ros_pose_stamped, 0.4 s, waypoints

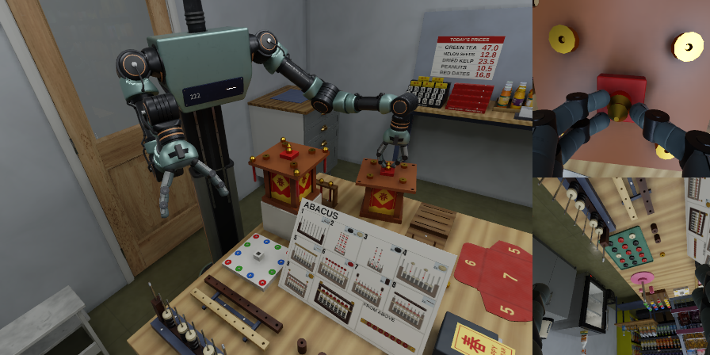R 541 -238 398, 56 0 -83, 0 100 0, 126, tips 0 -75 146, 12 74 147, -12 74 147. L 497 522 220, -7 -4 -100, 80 59 -8, 17, tips 0 16 145, 12 -18 147, -12 -18 147. Base. Camera 1142 -350 795, -76 39 -52, 50 86 -8
right_pose: {position: {x: 0.5408, y: -0.2382, z: 0.3981}, orientation: {x: 0.000, y: 0.955, z: -0.001, w: 0.295}}
right_gripper: {position: 0.1261}
right_thumb: {thumb_x: 0.0000, thumb_y: -0.0749, thumb_z: 0.1456}
right_index: {index_x: 0.0115, index_y: 0.0737, index_z: 0.1467}
right_middle: {middle_x: -0.0115, middle_y: 0.0737, middle_z: 0.1467}
left_pose: {position: {x: 0.4969, y: 0.5217, z: 0.2201}, orientation: {x: -0.451, y: -0.892, z: 0.033, w: 0.023}}
left_gripper: {position: 0.0171}
left_thumb: {thumb_x: 0.0000, thumb_y: 0.0162, thumb_z: 0.1449}
left_index: {index_x: 0.0115, index_y: -0.0182, index_z: 0.1468}
left_middle: {middle_x: -0.0115, middle_y: -0.0178, middle_z: 0.1472}
base: {forward: 0.0000, left: 0.0000, turn_left: 0.000}

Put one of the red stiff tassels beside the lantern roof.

right_pose: {position: {x: 0.5409, y: -0.2379, z: 0.3981}, orientation: {x: 0.000, y: 0.955, z: -0.001, w: 0.295}}
right_index: {index_x: 0.0115, index_y: 0.0736, index_z: 0.1468}
right_middle: {middle_x: -0.0115, middle_y: 0.0736, middle_z: 0.1468}
left_pose: {position: {x: 0.4965, y: 0.5202, z: 0.2375}, orientation: {x: -0.453, y: -0.891, z: 0.033, w: 0.024}}
left_gripper: {position: 0.0240}
left_thumb: {thumb_x: 0.0000, thumb_y: 0.0217, thumb_z: 0.1455}
left_index: {index_x: 0.0115, index_y: -0.0209, index_z: 0.1469}
left_middle: {middle_x: -0.0115, middle_y: -0.0201, middle_z: 0.1474}
